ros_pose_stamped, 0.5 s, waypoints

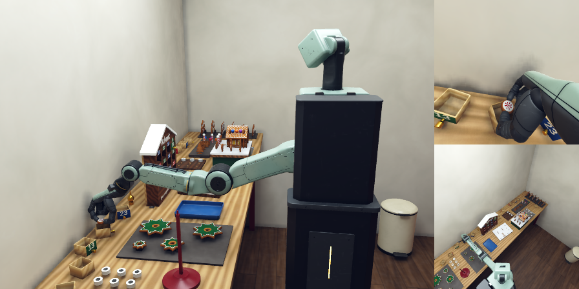R 43 858 902, -23 8 -97, 33 94 0, 16, tips 22 32 129, 23 81 131, 8 53 82, -13 50 73. Base. Camera -1214 137 1611, 94 18 -28, 18 -98 -2
pose: {position: {x: 0.0431, y: 0.8582, z: 0.9020}, orientation: {x: -0.167, y: -0.978, z: -0.020, w: 0.119}}
gripper: {position: 0.0160}
thumb: {thumb_x: 0.0224, thumb_y: 0.0315, thumb_z: 0.1289}
index: {index_x: 0.0234, index_y: 0.0807, index_z: 0.1308}
middle: {middle_x: 0.0078, middle_y: 0.0525, middle_z: 0.0816}
ring: {ring_x: -0.0134, ring_y: 0.0497, ring_z: 0.0725}
base: {forward: 0.0000, left: 0.0000, turn_left: 0.000}

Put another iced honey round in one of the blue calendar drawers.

pose: {position: {x: 0.0439, y: 0.8582, z: 0.8869}, orientation: {x: -0.168, y: -0.978, z: -0.020, w: 0.120}}
gripper: {position: 0.0121}
thumb: {thumb_x: 0.0226, thumb_y: 0.0347, thumb_z: 0.1274}
index: {index_x: 0.0235, index_y: 0.0776, index_z: 0.1297}
middle: {middle_x: 0.0079, middle_y: 0.0525, middle_z: 0.0817}
ring: {ring_x: -0.0134, ring_y: 0.0492, ring_z: 0.0720}
base: {forward: -0.0001, left: 0.0000, turn_left: -0.001}
